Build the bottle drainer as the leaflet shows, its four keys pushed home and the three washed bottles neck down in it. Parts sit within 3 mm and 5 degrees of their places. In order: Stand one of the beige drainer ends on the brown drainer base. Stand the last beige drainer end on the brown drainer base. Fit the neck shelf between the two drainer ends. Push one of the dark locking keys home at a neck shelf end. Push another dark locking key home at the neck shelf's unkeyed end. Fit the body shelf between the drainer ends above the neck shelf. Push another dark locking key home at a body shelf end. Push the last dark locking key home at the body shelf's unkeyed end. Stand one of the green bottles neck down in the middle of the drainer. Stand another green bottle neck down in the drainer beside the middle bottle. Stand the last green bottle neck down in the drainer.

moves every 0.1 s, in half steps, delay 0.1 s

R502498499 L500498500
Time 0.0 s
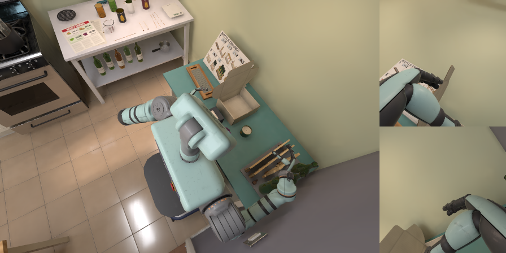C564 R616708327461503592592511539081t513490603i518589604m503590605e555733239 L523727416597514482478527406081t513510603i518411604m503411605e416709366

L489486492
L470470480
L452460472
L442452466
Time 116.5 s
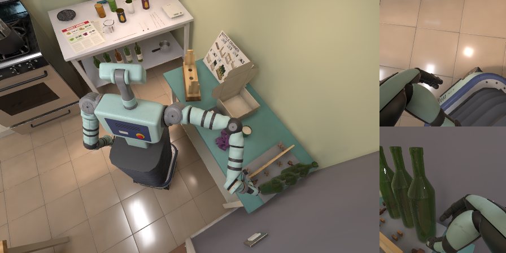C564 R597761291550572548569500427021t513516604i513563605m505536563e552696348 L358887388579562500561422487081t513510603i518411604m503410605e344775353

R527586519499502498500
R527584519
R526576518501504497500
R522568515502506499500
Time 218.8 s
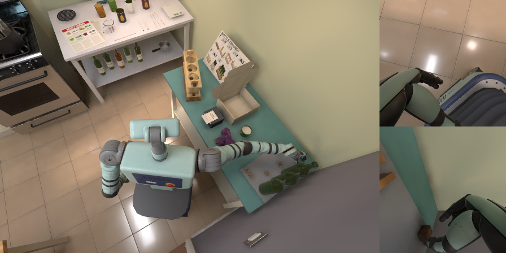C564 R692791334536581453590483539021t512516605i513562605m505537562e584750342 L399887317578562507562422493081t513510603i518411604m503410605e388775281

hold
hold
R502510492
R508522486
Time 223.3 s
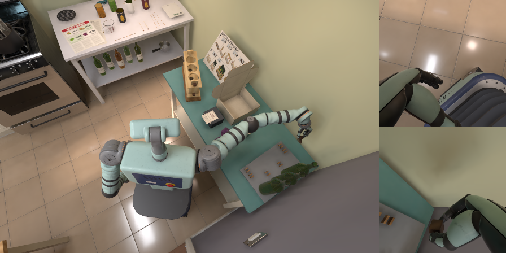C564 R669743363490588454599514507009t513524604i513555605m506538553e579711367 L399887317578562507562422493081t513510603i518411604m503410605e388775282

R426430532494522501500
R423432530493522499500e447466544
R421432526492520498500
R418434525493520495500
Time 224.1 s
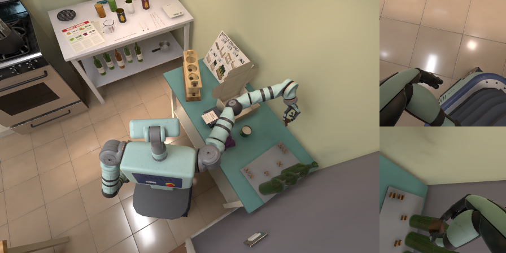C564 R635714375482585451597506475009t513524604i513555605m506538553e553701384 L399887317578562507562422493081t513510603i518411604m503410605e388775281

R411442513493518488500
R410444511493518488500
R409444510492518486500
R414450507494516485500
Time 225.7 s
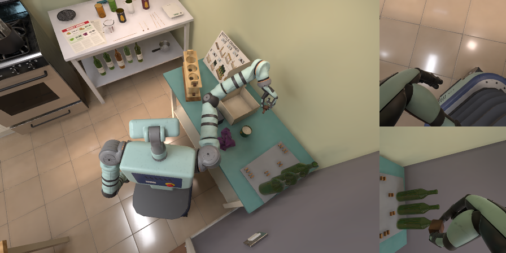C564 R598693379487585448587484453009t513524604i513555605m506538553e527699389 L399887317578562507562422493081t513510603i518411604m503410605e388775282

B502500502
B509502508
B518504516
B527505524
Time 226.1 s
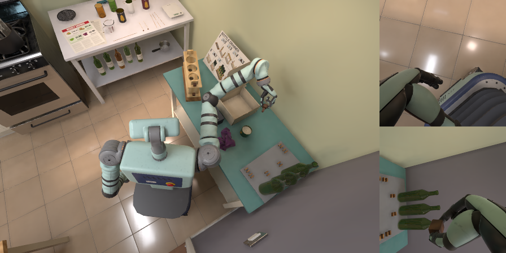C564 R596692385489585449588484455009t513524604i513555605m506538553e524699395 L398887319578562509562422494081t513510603i518411604m503410605e388775284

B536507531
B543510538
B550512545
B556513550
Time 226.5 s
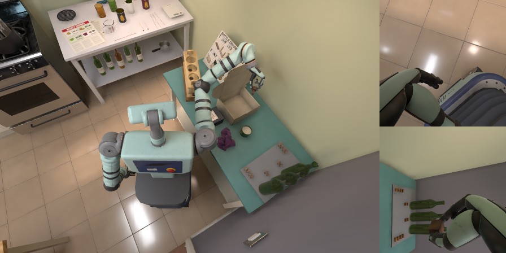C564 R583693420495585447592484465009t513524604i513555605m506538553e510699420 L394887331576562518563422502081t513510603i518411604m503410605e388775294

B560514553
B563515556
Rt502508498i501494499 B564515558
B565516558
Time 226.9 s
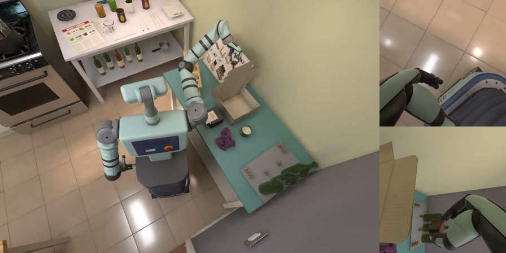C564 R556693467504585447597484482009t513524604i513555605m506538553e485699454 L385887347572562531561422512081t513510603i518411604m503410605e386775309

B564516557
B561515555
B557513552
B553512547
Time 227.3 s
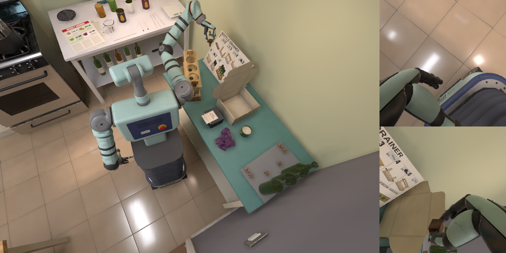C564 R521693509513585448599484499009t514525604i513555605m506538553e454699483 L374887360566562543558422523081t513510603i518411604m503410605e382775323

Rt500507498 B547511541
B539509535
B531506528
B522504520
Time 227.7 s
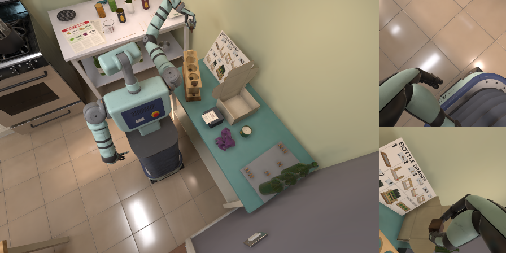C564 R495693532519585450598484510009t514525604i513556605m506538553e431699499 L365887368561562550555422529081t513510603i518411604m503410605e377775332

B513503512
hold
hold
hold
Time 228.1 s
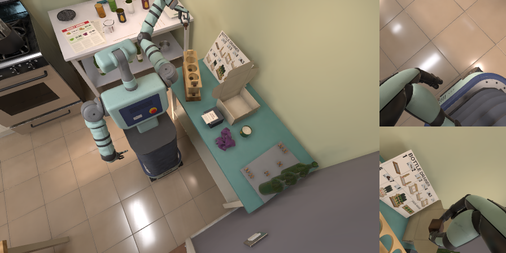C564 R490692535520585451598484512009t514525604i513556605m506538553e426699502 L364887369560562551555422530081t513510603i518411604m503410605e376775334

hold
hold
hold
hold
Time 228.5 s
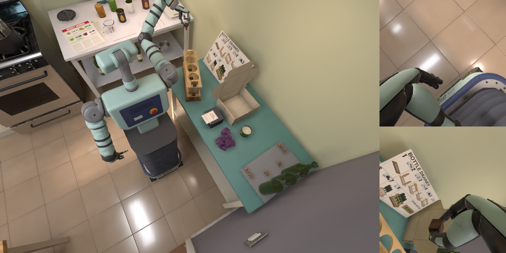C564 R490693535520585451598484512009t514525604i513556605m506538553e426699502 L364887369560562551555422530081t513510603i518411604m503410605e376775334

hold
hold
hold
R513518502500502500500t499506498i501492498
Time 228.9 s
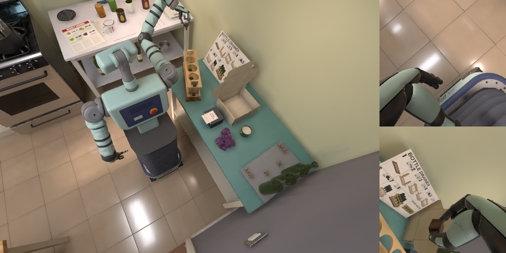C564 R490693535520585451598484512009t514525604i513556605m506538553e426699502 L364887369560562551555422530081t513510603i518411604m503410605e376775334

R522542506500504500500
R512570514499504498500
R496590521
R487598526
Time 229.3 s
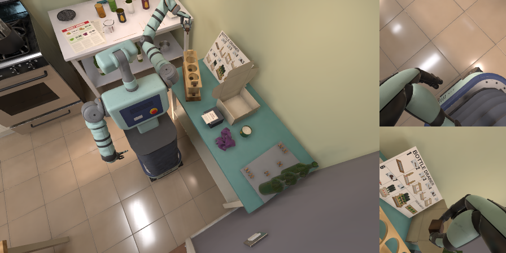C564 R492708538519584450598483510009t513524604i513555605m506538553e427709503 L364887369560562551555422530081t513510603i518411604m503410605e376775334

R484600525500500500500
R484600525
R485600527
R487600526
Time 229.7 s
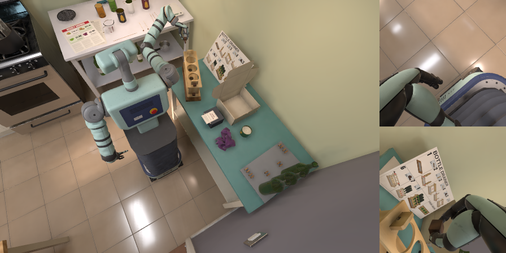C564 R489731545520584449598483510009t513524604i513555605m506538553e426720501 L364887369560562551555422530081t513510603i518411604m503410605e376775334

R490596524502498503500
R504576519
R520554512
R541532507
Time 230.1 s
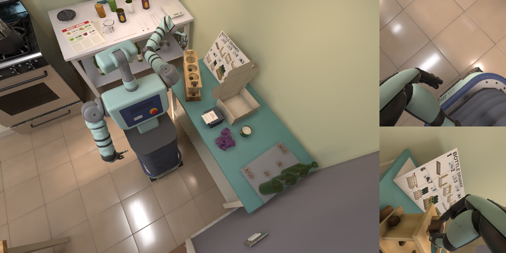C564 R489749549519584450598484510009t513524604i513555605m506538553e429728501 L364887369560562551555422530081t513510603i518411604m503410605e376775334

R557516503e529508516
R555508499
R542504497
R524500498
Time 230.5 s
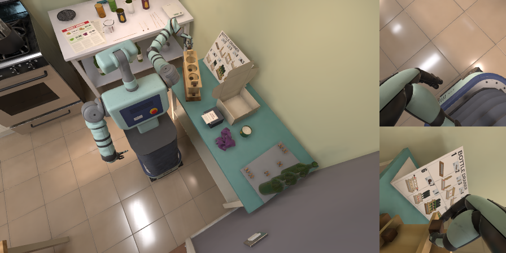C564 R500753550519584450598484510009t513524604i513555605m506538553e435730504 L364887369560562551555422530081t513510603i518411604m503410605e376775334

Rt501507498i500493498
hold
hold
hold
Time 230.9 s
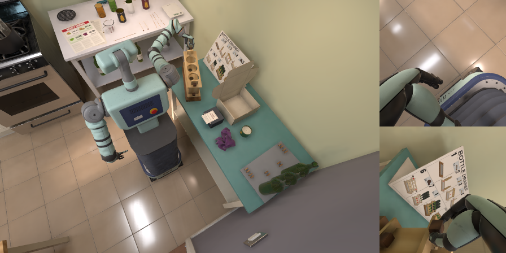C564 R501753550519585450598484510009t513524604i513555605m506538553e436730504 L364887369560562551555422530081t513510603i518411604m503410605e376775334

R493500499500498500500
R487504501500494500500
R490504494
R495500487498498501500
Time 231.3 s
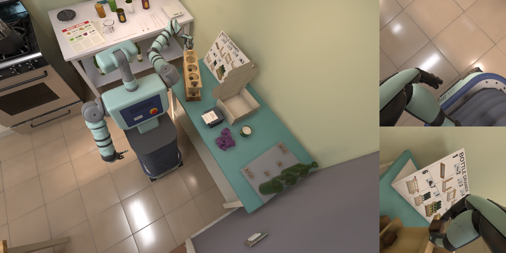C564 R499754550520584450598484513009t513524604i513555605m506538553e434731503 L364887369560562551555422530081t513510603i518411604m503410605e376775334

R500498484496498500500
R504500482496500500500
R502500483493500499500
R502498483493500499500
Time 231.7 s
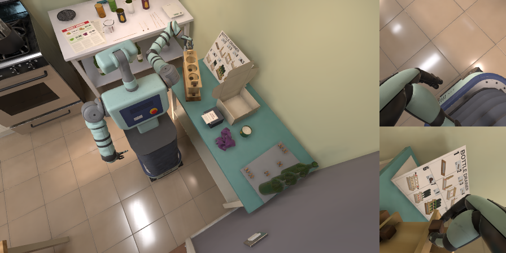C564 R499754546521582447598485514009t513524604i513555605m506538553e433733501 L364887369560562551555422530081t513510603i518411604m503410605e376775334

R502498483495500498500
R503498485496500500500
R501498490
hold
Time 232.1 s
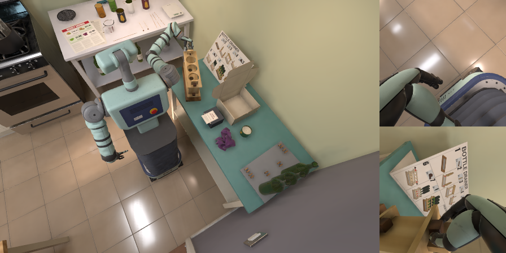C564 R499754543521581445598485515009t513524604i513555605m506538553e432734500 L364887369560562551555422530081t513510603i518411604m503410605e376775334

hold
Rt500505499i501495499
Rt500502500i500498500
Rt500499500i500501500
Rt500499500i500501500
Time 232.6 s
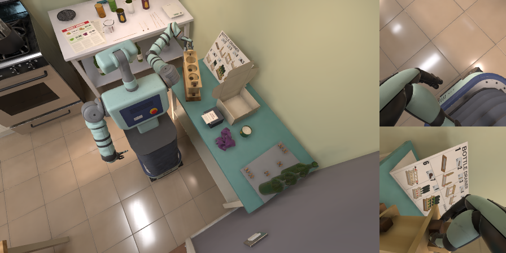C564 R499754543521581445598485515011t513523604i512556605m506538553e432734500 L364887369560562551555422530081t513510603i518411604m503410605e376775334

Rt500498500i500502500
Rt500497500i500502500
Rt500494500i500506500m500500501
Rt500494500i500506500m500499505
Rt500495500m500498506
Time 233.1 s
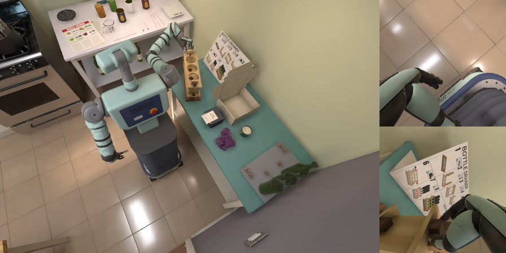C564 R499754543521581445598485515017t513519604i512560605m506538553e432734500 L364887369560562551555422530081t513510603i518411604m503410605e376775334

Rt500496500m500499506
Rm500500505
Rt500497501
R502494499t500497501m500500503
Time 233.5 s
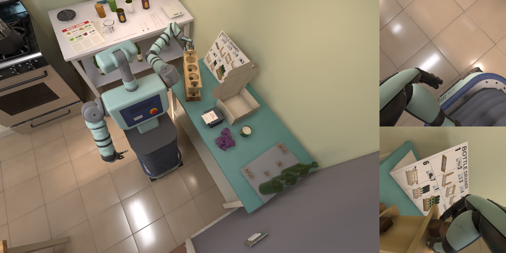C564 R499754543521581445598485515021t513516604i512563605m506536560e432734500 L364887369560562551555422530081t513510603i518411604m503410605e376775334

R501476506
R499458514t501500500
R498454513t500501500
R501460506
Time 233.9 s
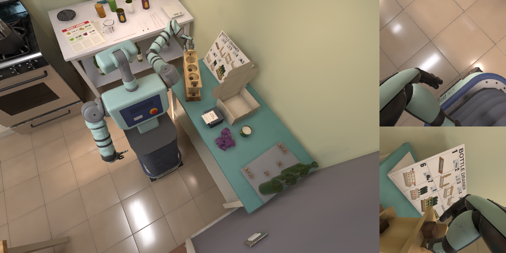C564 R499748546520581445598485515023t513514605i512563605m506536562e433729503 L364887369560562551555422530081t513510603i518411604m503410605e376775334

R500476500t500501500
hold
hold
hold
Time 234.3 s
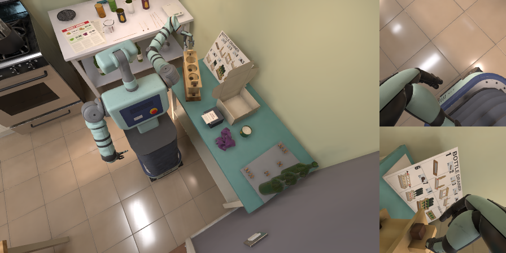C564 R499745546521581445598485515023t513515605i512563605m506536562e433728503 L364887369560562551555422530081t513510603i518411604m503410605e376775334

Ri500502501
Rt500494501i501508502m499501510
Rt500485501i503515501m498508527
Rt500478499i504521499m498532540
Rt500480498i504518498m499551533
Ri503512497m500546517
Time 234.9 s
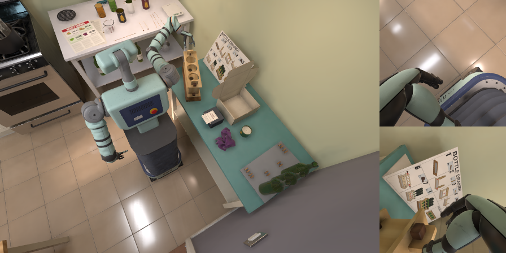C564 R499745546521581445598485515055t513498605i515581606m503551596e433728503 L364887369560562551555422530081t513510603i518411604m503410605e376775334

Rm501525503
Rm500511499
hold
R503494498
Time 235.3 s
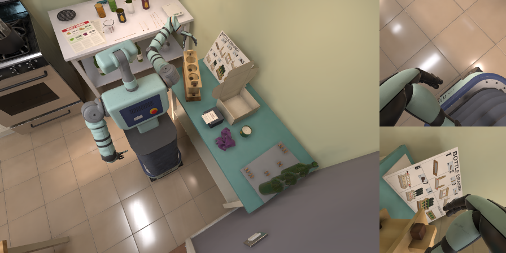C564 R499745546521581445598485515081t513490603i518589604m504587605e433728503 L364887369560562551555422530081t513510603i518411604m503410605e376775334

R505478493
R507456487
R510432481
R511414475
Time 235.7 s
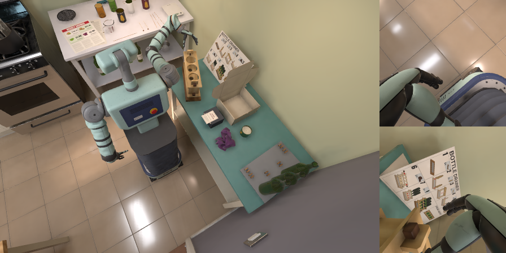C564 R500738545521581445598485515081t513490603i518589604m503589605e433725504 L364887369560562551555422530081t513510603i518411604m503410605e376775334

R513408474
R515408473
R515408473
R513408474
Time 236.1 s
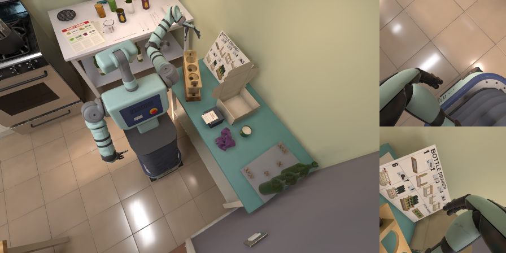C564 R503718539520581445598485515081t513489603i518589604m503590605e434716506 L364887369560562551555422530081t513510603i518411604m503410605e376775334

R513408474e507448508
R515410473e511448508
R513416474e512452505
R513424479
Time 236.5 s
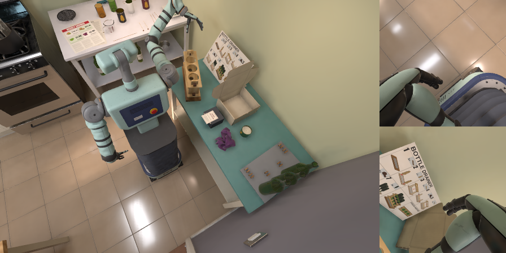C564 R506698534520581445598485515081t513489603i518589604m503590605e436704508 L364887369560562551555422530081t513510603i518411604m503410605e376775334

R509442483
R505460488
R503478494
R503492496
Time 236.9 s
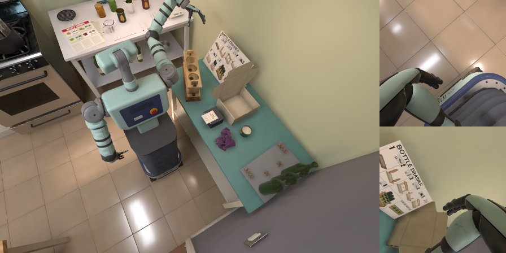C564 R508688531520581445598485515081t513489603i518589604m503590605e438699508 L364887369560562551555422530081t513510603i518411604m503410605e376775334

hold
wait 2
B500500499
B500500494
B499501486
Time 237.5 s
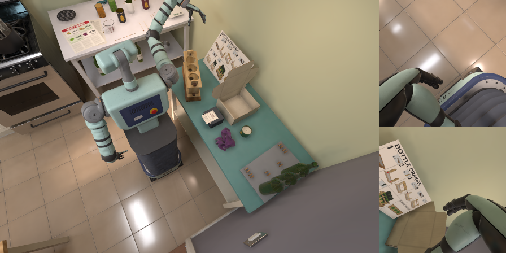C564 R508687531521581445598485515081t513489603i518589604m503590605e438699508 L364887369560562551555422530081t513510603i518411604m503410605e376775334

B499502478
B499502471
B498502464
B497503457
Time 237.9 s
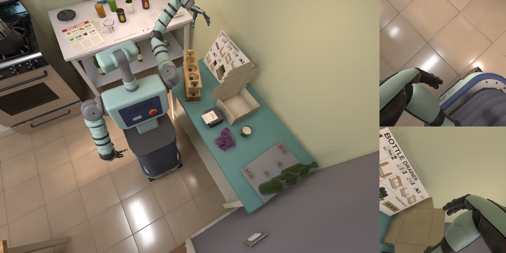C564 R518687523516581443599485507081t513489603i518589604m503590605e448699505 L362887373564562546557422526081t513510603i518411604m503410605e370775338

B497504451
B497504445
B497504440
B497504435
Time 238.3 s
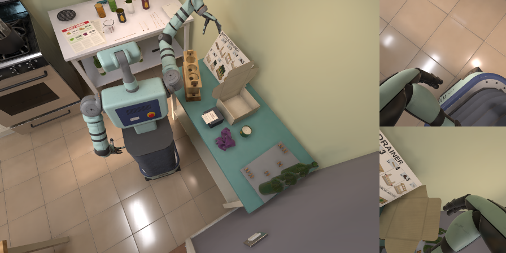C564 R536687505507581441598485491081t513489603i518589604m503590605e465699498 L358887382570562536560422516081t513510603i518411604m503410605e360775346

B497505430
B497505426
B496505424
B496506422
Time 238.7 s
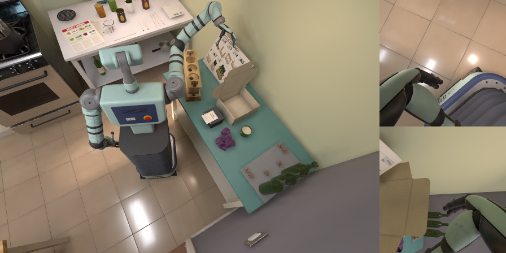C564 R557687476494581441594485469081t513489603i518589604m503590605e486699484 L355887395576562519563422503081t513510603i518411604m503410605e349775360

B496506420
B496506419
B496506419
B496505420
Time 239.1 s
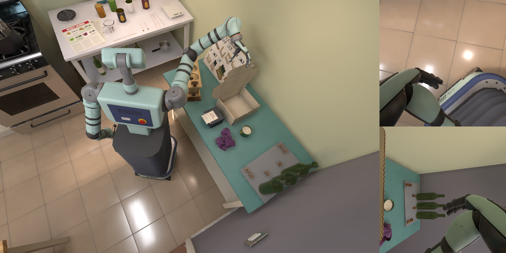C564 R571687438479581445584485447081t513489603i518589604m503590605e505699463 L356887410579562500561422487081t513510603i518411604m503410605e341775377

B496505422
B496506424
B496505427
B497505430
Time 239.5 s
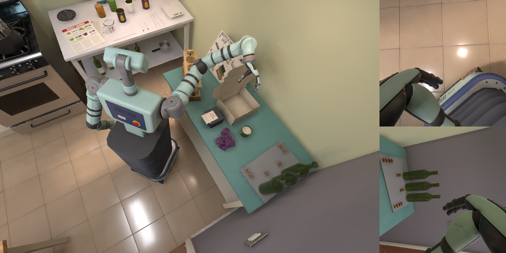C564 R575687399466581451568485428081t513489603i518589604m503590605e517698440 L360887423576562481556422473081t513510603i518411604m503410605e338775395

B497505434
B497504439
B497504445
B497503451
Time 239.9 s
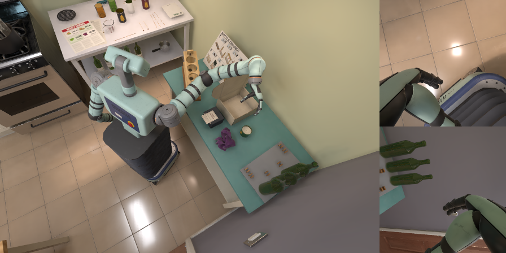C564 R572687367457581459553485416081t513489603i518589604m503590605e523699420 L366887434571562466550422462081t513510603i518411604m503410605e338775410

B498503457
B498503463
B498502470
B499501478
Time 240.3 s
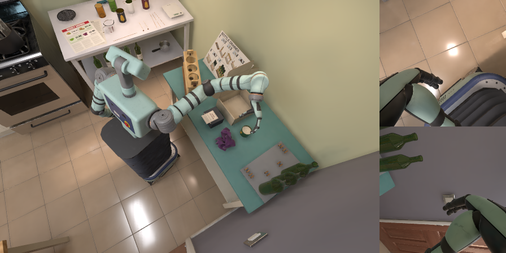C564 R566687347453581465542485410081t513489603i518589604m503590605e525699407 L370887440566562457544422456081t513510603i518411604m503410605e340775419

B500501486
B500501493
hold
hold
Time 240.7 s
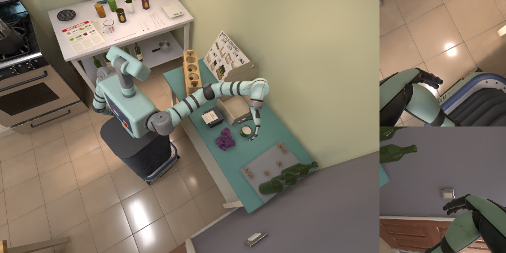C564 R564687341451581467538485409081t513489603i518589604m503590605e525699404 L372887442564562455543422454081t513510603i518411604m503410605e341775421

hold
hold
hold
R499502498504496486500
R498508492508494473500
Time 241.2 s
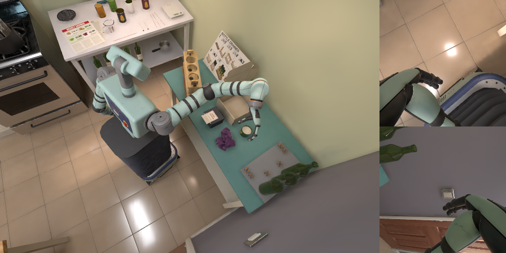C564 R564687341453582467538485409081t513489603i518589604m503590605e524699405 L372887441564562455543422454081t513510603i518411604m503410605e341775421

R490518466511496462500
R485528437515498453500
R488540426516500450500
R494548428516502450500
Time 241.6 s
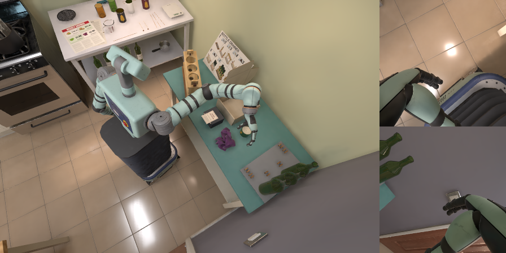C564 R564692335477594473537482409081t513489603i518589604m503590605e524702405 L372887442564562455543422454081t513510603i518411604m503410605e341775421

R501558433516502450500
R508566436516500450500
R512570440515500448500
R517576445515502448500
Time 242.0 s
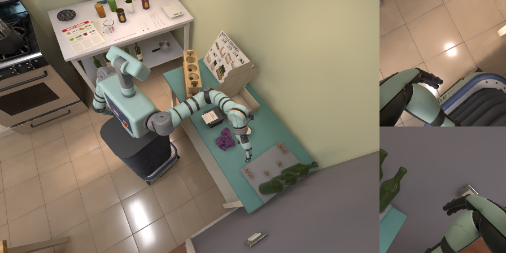C564 R566708318519597487528482406081t513489603i518589604m503590605e527709402 L372887442564562455543422454081t513510603i518411604m503410605e341775421

R524582448515502448500
R530586451515502448500
R536590454516500450500
R541592459516500450500
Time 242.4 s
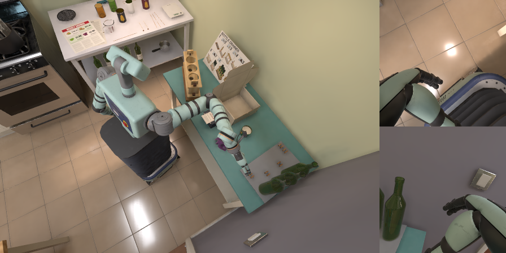C564 R573724309551586496521483404081t513489603i518589604m503590605e528716399 L372887441564562455543422454081t513510603i518411604m503410605e341775421

R547594462515502448500e501582465
R555596467516500447500e492598461
R561596470516500447500e483602457
R568598474516500447500e474606453
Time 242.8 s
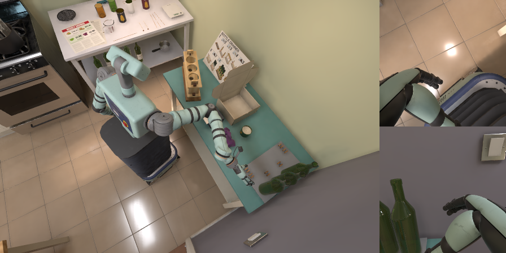C564 R587746300583556505514488402081t513489603i518589604m503590605e528738389 L372887441564562455543422454081t513510603i518411604m503410605e341775421

R574596477516500447500e466608443
R577590482516500450500e457606432
R573580487513500454500e454596422
R564566492512500461500e450584411
